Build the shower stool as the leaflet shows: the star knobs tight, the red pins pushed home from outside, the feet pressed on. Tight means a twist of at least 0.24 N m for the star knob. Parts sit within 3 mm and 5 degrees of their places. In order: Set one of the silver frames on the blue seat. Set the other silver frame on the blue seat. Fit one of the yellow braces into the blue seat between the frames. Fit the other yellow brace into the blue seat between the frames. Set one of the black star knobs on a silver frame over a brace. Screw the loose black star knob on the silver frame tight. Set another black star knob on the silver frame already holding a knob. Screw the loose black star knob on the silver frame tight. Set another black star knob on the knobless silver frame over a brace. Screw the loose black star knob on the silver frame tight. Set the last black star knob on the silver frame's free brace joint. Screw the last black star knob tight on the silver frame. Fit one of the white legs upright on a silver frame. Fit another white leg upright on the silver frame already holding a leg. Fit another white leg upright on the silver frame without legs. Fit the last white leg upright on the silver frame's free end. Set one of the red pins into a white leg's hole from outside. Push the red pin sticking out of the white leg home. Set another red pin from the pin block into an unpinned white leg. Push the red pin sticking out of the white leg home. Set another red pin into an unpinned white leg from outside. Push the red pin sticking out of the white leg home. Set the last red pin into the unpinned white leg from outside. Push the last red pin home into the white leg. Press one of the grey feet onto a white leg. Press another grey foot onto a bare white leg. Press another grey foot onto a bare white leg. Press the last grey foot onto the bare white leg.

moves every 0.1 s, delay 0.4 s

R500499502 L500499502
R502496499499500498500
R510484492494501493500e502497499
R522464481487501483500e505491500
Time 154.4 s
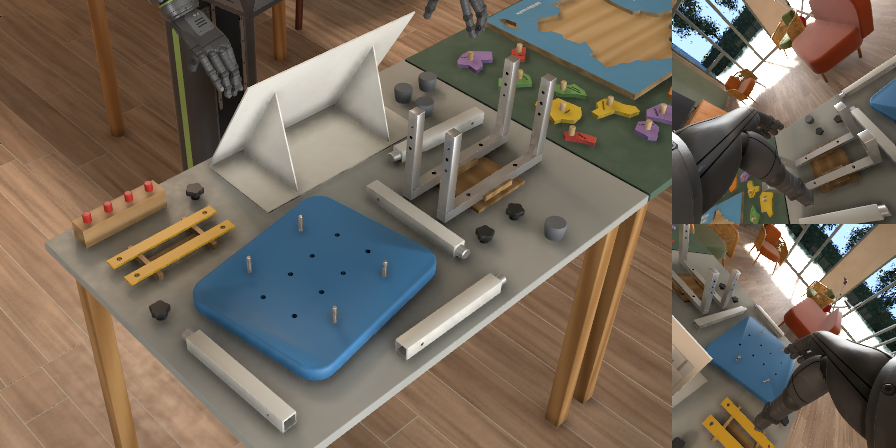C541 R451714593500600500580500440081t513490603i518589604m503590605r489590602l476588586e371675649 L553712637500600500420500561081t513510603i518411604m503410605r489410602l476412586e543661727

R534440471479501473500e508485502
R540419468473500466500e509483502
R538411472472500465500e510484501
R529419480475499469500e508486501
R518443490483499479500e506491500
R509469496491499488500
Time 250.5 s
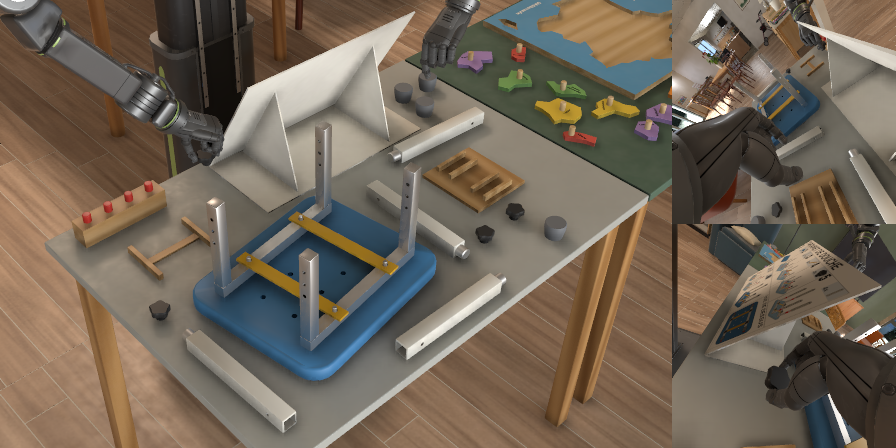C541 R443763607503599511592493538019t512516605i513558605m505537553r492534548l482534544e377665579 L548737639500600500561500579023t513485605i513436605m505464562r492466555l482467550e575653717

R534447467498478498500
R534450464495478498500
R534452463492478498500
R534454461491478498500
R533455462491479499500e539498480
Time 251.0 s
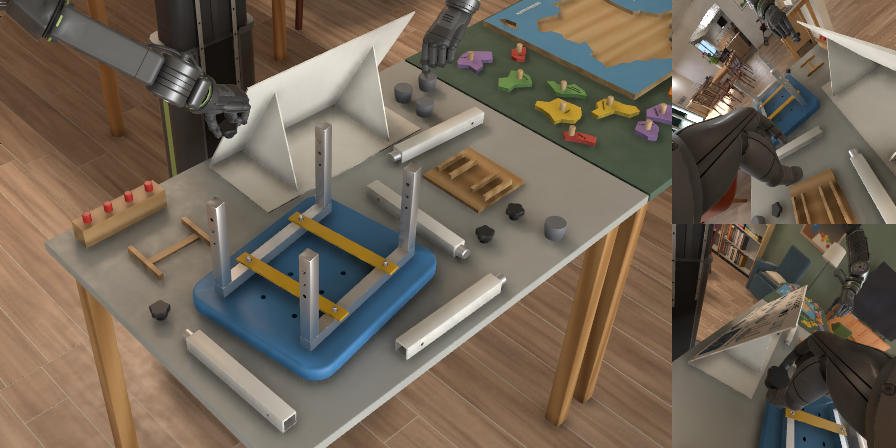C541 R455742597502598518577488563019t512516605i513558605m505538553r491535547l482535543e378659577 L548737639500600500561500579023t513485605i513436605m505464562r492466555l482467550e575653717

R531458465491480499500
R525466472492484499500
R518475480494489499500
R509486489e515495494
R503494496498497500500
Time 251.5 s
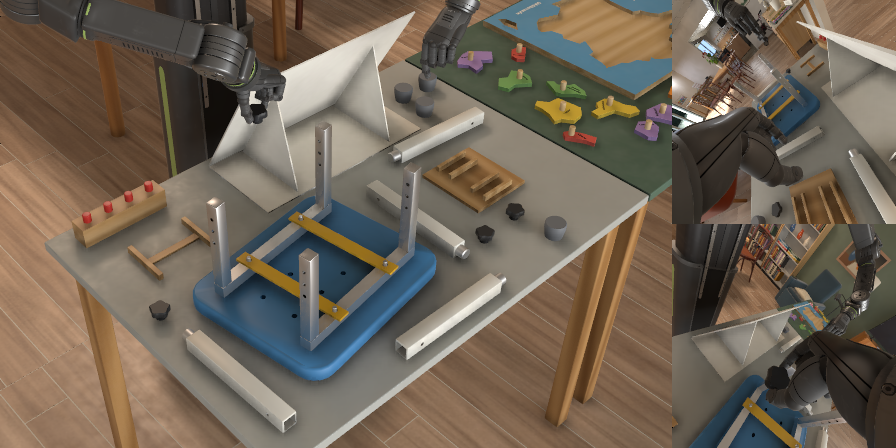C541 R471720579500600507550494586019t512516605i513558605m505538553r491535547l482535543e390660570 L548737639500600500561500579023t513485605i513436605m505464562r492466555l482467550e575653717

R500498500
hold
hold
hold
hold
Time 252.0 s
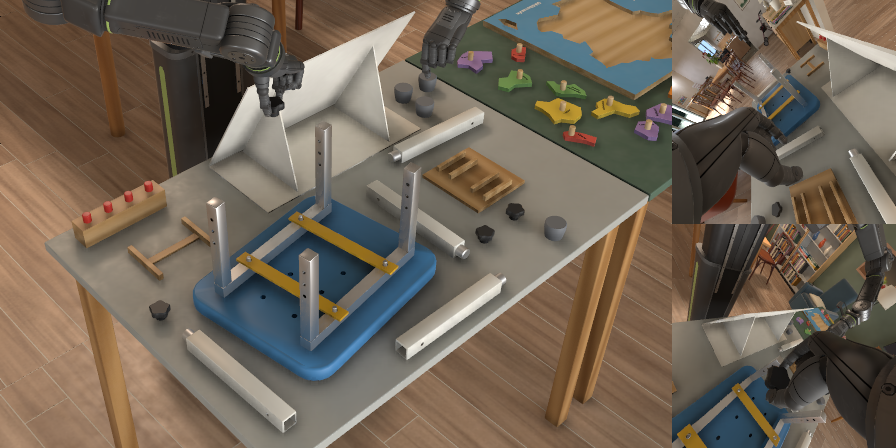C541 R477712572500600500538500593019t512516605i513558605m505538553r491535547l482535543e399658566 L548737639500600499561500579023t513485605i513436605m505464562r492466555l482467550e575652717

hold
R499500502
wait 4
R500502501e501503499 L499503501e500504499
R500508501e501509499 L499508501e500510499
R499515501e501517500 L499515501e500517499
R499522501e501523500 L500522501e500523499
R499529501e502527500 L500529501e500528498
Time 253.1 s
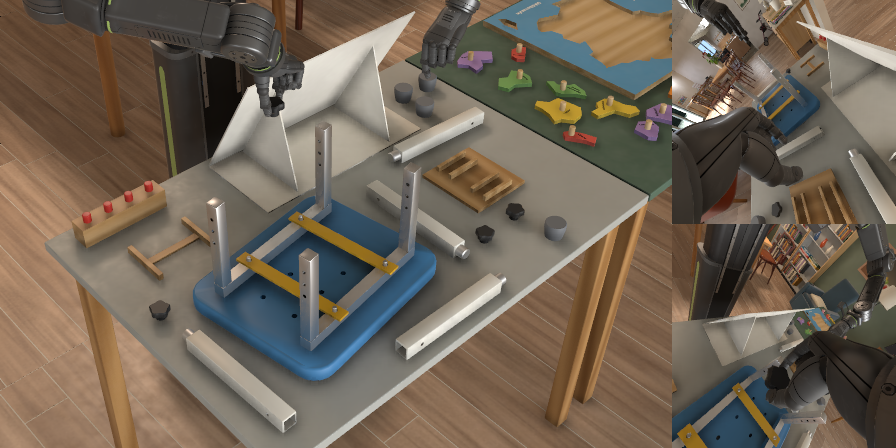C541 R477712572500600500538500593019t512516605i513558605m505538553r491535547l482535543e400657566 L548737639500600499561500579023t513485605i513436605m505464562r492466555l482467550e575652717

R500533501e502530500 L499533501e500532497
R500531501e502530500 L499531501e500531498
R500528501e501529500 L499528501e500529499
R499526501e501528500 L499526501e500528499
R499526501e501527500 L499526501e500528499
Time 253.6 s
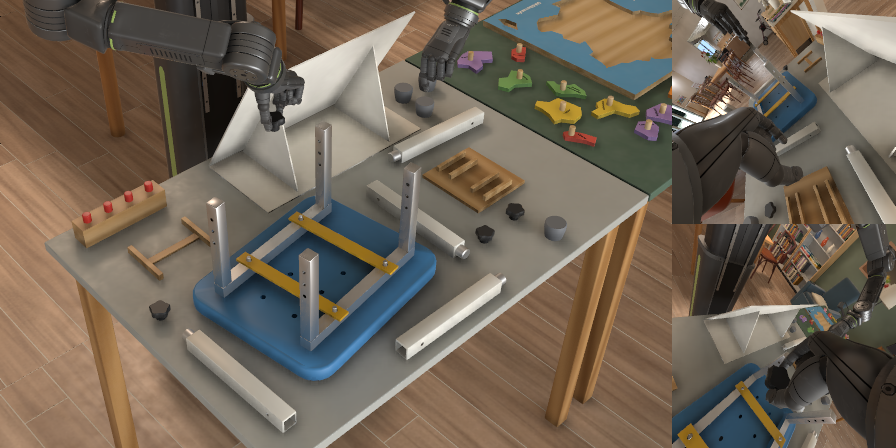C541 R477721572500600500538500593019t512516605i513558605m505538553r491535547l482535543e400664566 L548746639500600500561500579023t513485605i513436605m505464562r492466555l482467550e575659717

R499526501e501526500 L499526501e500527499
R499525501e501525500 L500525500e500526499
R499523501e501524500 L500523500e500524499
R500521501e501523500 L500521501e500523499
R500520501e501522499 L499520501e500522500
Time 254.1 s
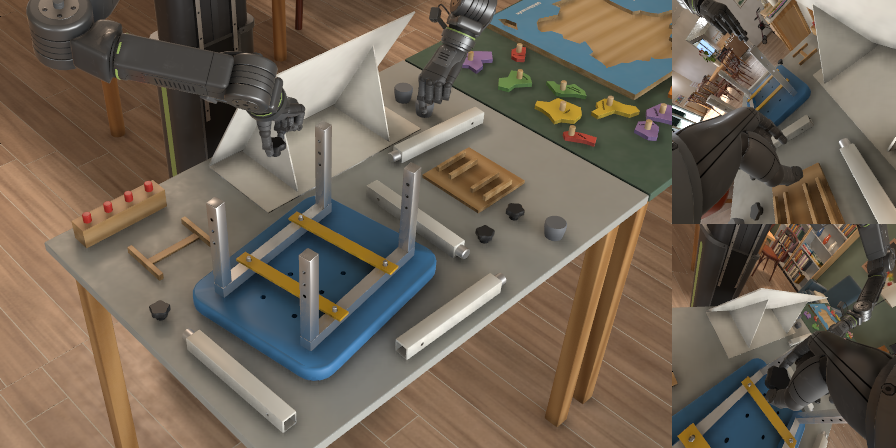C541 R477733572500600500538500593019t512516605i513558605m505538553r491535547l482535543e400676566 L548758639500600500561500579023t513485605i513436605m505464562r492466555l482467550e575672717

R500523501e501525499 L499523501e500525499
R499527501e501528500 L499527501e500528499
R499525500e501527500 L499526501e500527499
R499524500e501525500 L499524501e500525499
R499520501e501523499 L499519500e500522500
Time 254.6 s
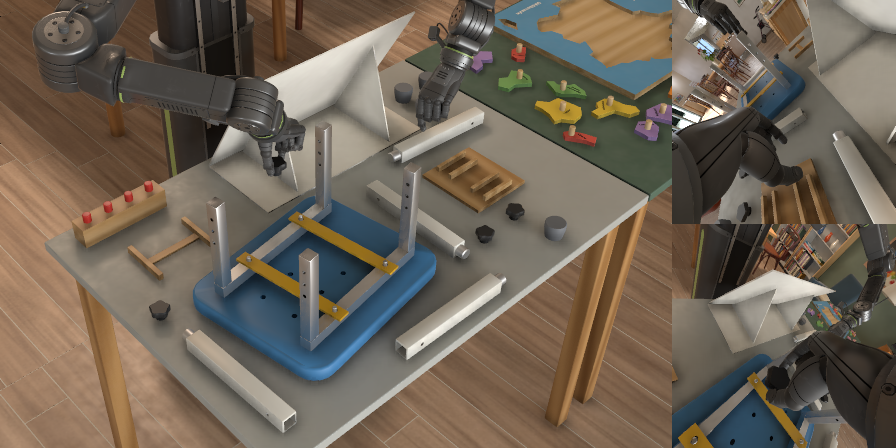C541 R477743572500600500538500593019t512516605i513558605m505538553r491535547l482535543e400686566 L548768639500600500561500579023t513485605i513436605m505464562r492466555l482467550e575682717

R499514501e501519499 L500514501e500518501
R500507501
hold
hold
hold
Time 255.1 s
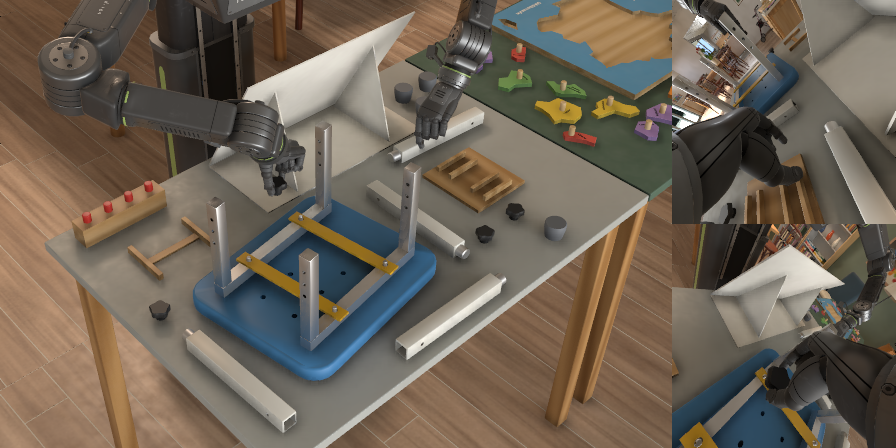C541 R477753572500600500538500593019t512516605i513558605m505538553r491535547l482535543e400697566 L548778639500600499561500579023t513485605i513436605m505464562r492466555l482467550e575693717

R502506504500501500500
R505512508500503500500
R508517511500504500500
R509518512500505499500
R509519512500505499500t503516497r500501500
R509519512500505499500
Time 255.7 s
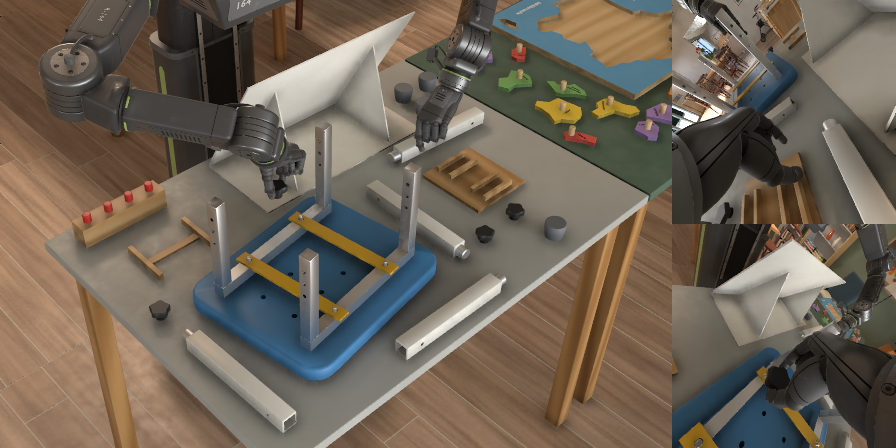C541 R477755572500600500538500593019t512516605i513558605m505538553r491535547l482535543e400700566 L548779639500600499561500579023t513485605i513436605m505464562r492466555l482467550e575695718

R509520512500505500500
R510520511500505500500
R510520512500505500500
R510519511500505500500t500515497
R508518511500504499500
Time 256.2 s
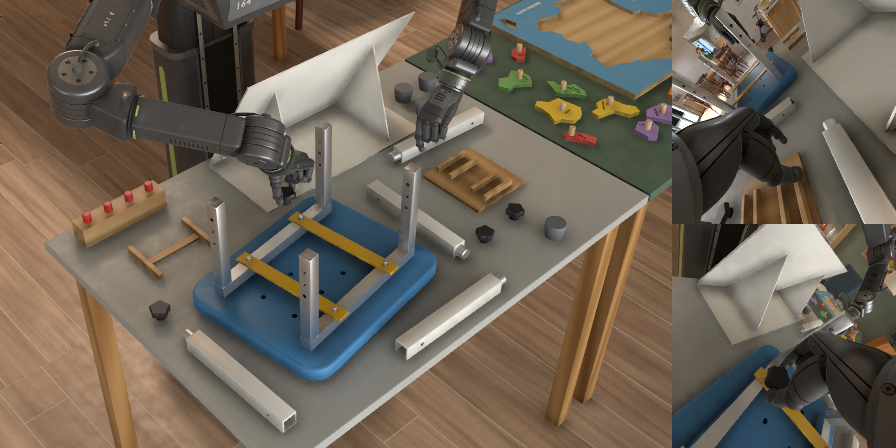C541 R481763577501600500544500590019t514516605i513558605m505538553r492536547l482535543e402703566 L548779639500600499561500579023t513485605i513436605m505464562r492466555l482467550e575695718

R507515510500504499500
R504510507
hold
hold
R500500501
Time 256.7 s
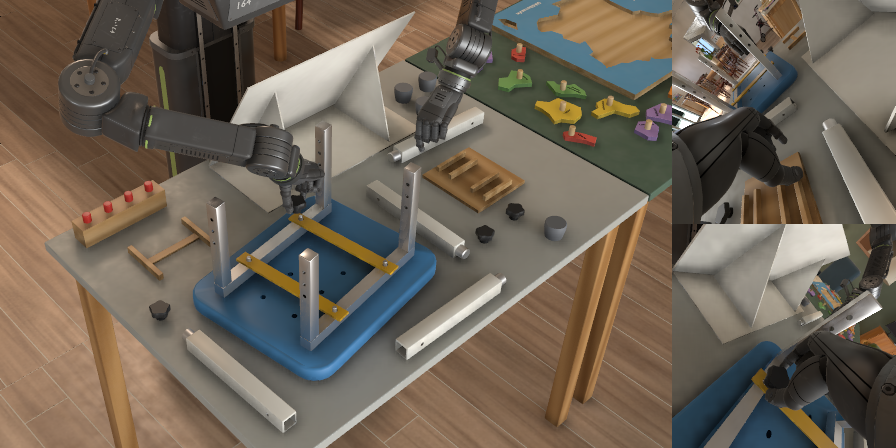C541 R485771581500600500550499587019t513516605i513558605m505538553r492536547l482535543e405708567 L548780639500600499561500579023t513485605i513436605m505464562r492466555l482467550e575695717

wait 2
R500500500
R500502500
R500504500
R499504501
R499504501
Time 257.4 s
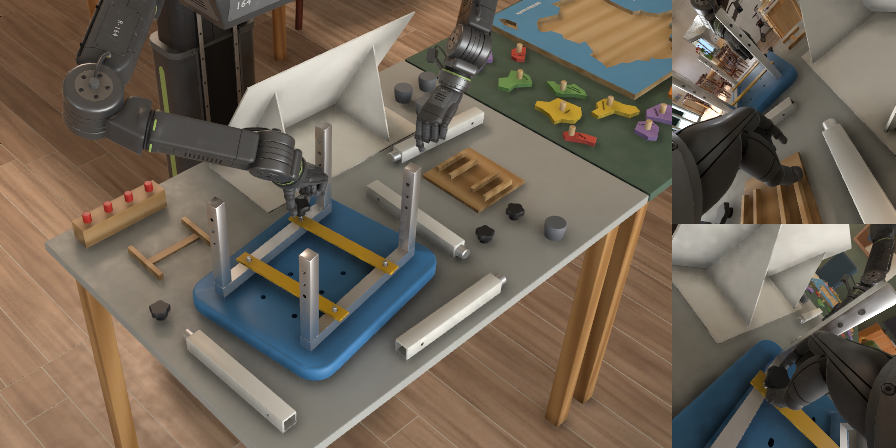C541 R487774583501600500552499585019t513516605i513558605m505538553r492536547l482535543e406709567 L548780639500600499561500579023t513485605i512436605m505464562r492466555l482467550e575695717

R499503501
R500502501
R500501501
hold
hold
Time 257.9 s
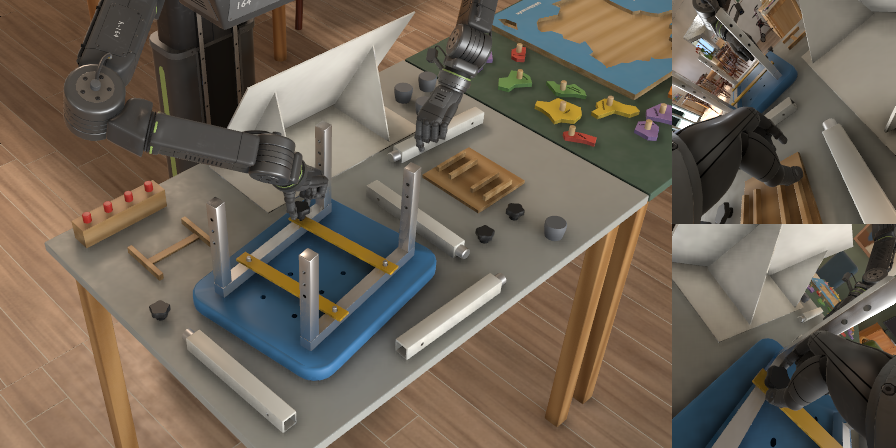C541 R487776583501600501552499585019t513516605i513558605m505538553r492536547l482535543e406710567 L548780639500600499561500579023t513485605i513436605m505464562r492466555l482467550e575695717

R500500501500502500500
R500500500500507500500
R500501500500513500500
R500500500500518500500
R500500500500522500500
R499500500500523500500
R500501500500524500500
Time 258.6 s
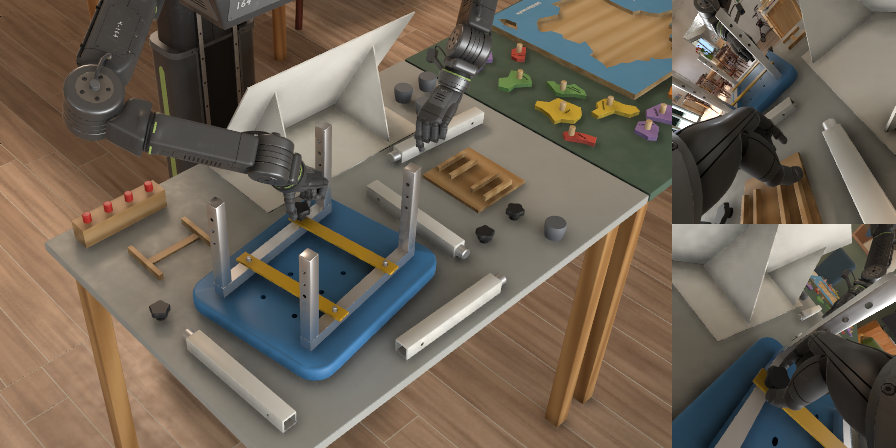C541 R487776583501600500556499583019t513516605i513557605m505538553r492536547l482535543e406710567 L548780639500600499561500579023t513485605i513436605m505464562r492466555l482467550e575695717

R500501500500523500500
R500500500500523500500
R500500500500523500500
R500500500500521500500
R500501500500517499500
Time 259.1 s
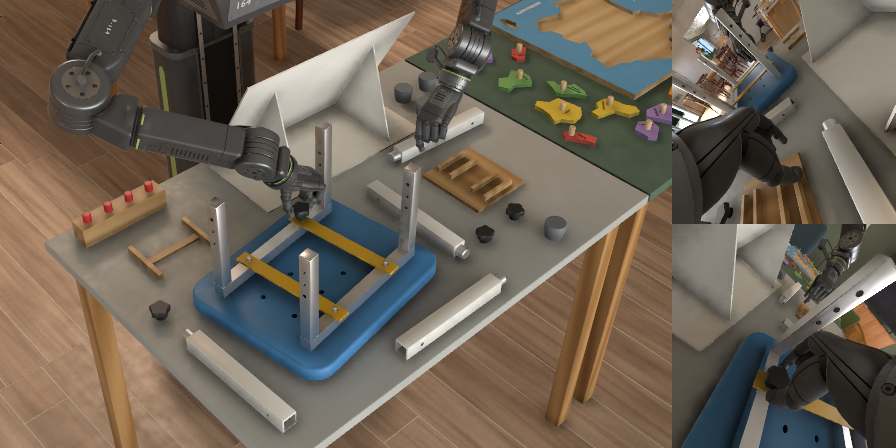C541 R487776582501600500579500561019t513516605i513557605m505538553r492536547l482535543e400708568 L548780639500600499561500579023t513485605i513436605m505464562r492466555l482467550e575695717

R500501501500512499500
hold
hold
hold
hold
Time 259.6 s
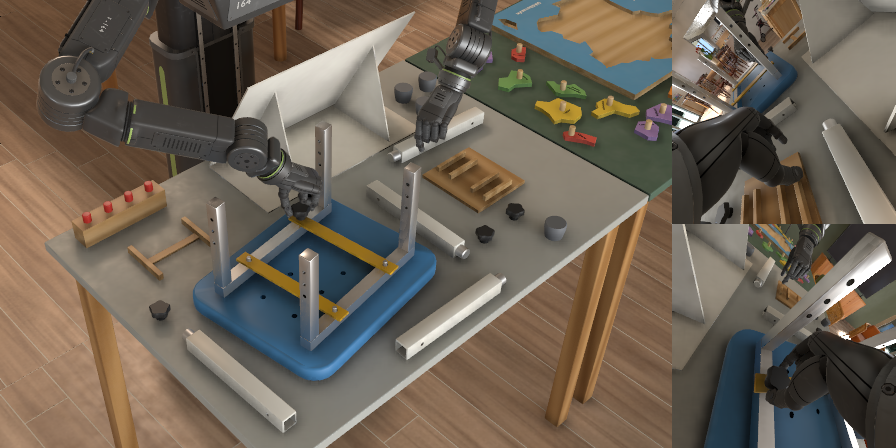C541 R487776582500600500593500537019t512516605i513557605m505538553r492536547l482535543e396707569 L548780639500600499561500579023t513485605i513436605m505464562r492466555l482467550e575695717

R500499501
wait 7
Ri501487496
Rt501508499i500494499
Rt500499500i501500500
Ri501501500
Rt500499500i500502500
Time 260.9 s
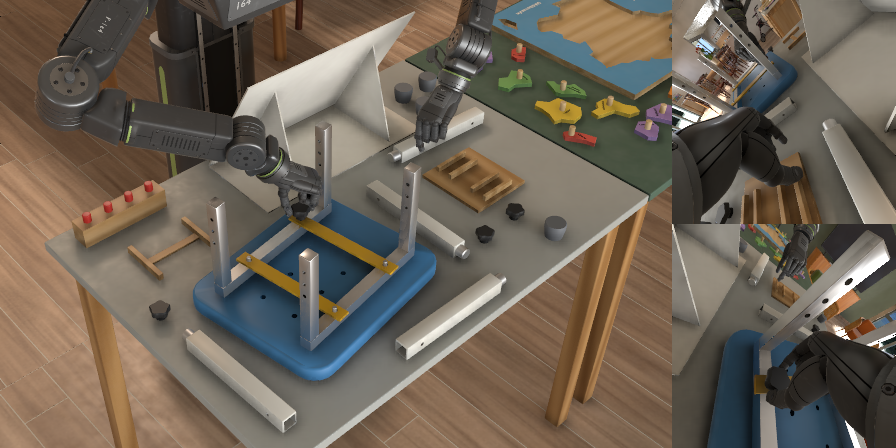C541 R487776582501600500595499532019t512516605i513557605m505538553r492536547l482535543e395707569 L548780639500600499561500579023t513485605i513436605m505464562r492466555l482467550e575695717

Rt500499500i500502500
Rt500497500i500503500
Rt501493500i500509500m500499504r500500502l500499501
Rt501495500m500500505r500498505l500498504
Rt501499500m500500505r500499503l500499503
Rm500500505r500499505l501499505
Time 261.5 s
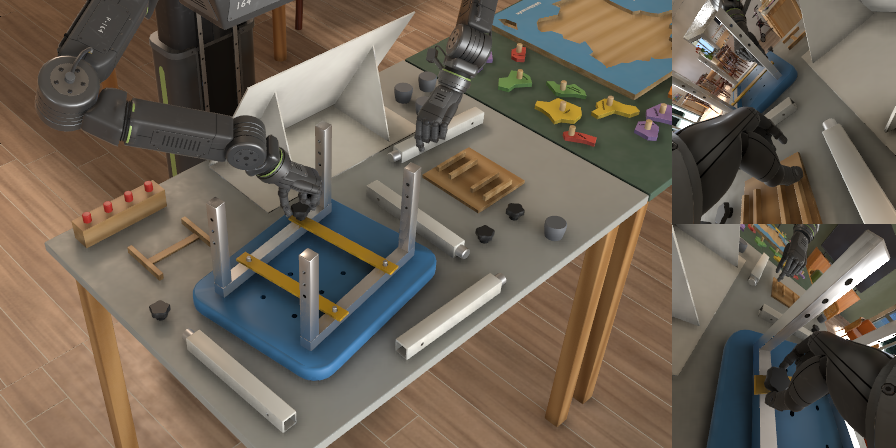C541 R487776582501600500595499532023t512513605i513559605m505538553r492536547l482535543e395707569 L548780639500600500561500579023t513485605i513436605m505464562r492466555l482467550e575695717

Rt500502500m500499504r500499504
Rl501500503
Rm500500502
Rr500500501l500500501
R499500501500497500500
